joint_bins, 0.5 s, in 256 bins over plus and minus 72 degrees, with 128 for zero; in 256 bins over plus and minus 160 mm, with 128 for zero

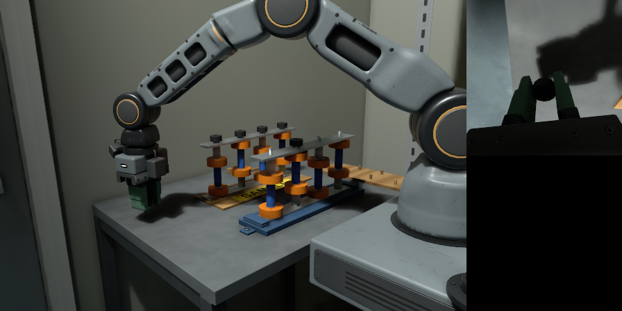R joints -34 47 79 0 55 16, 517 303 905, 0 0 -100, 30 -95 0, 26. Torso joints 506. Base. Camera -170 634 1182, 75 -62 -25, -64 -77 -3

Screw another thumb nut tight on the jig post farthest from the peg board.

130 92 166 128 125 58 0 128 128 128 128
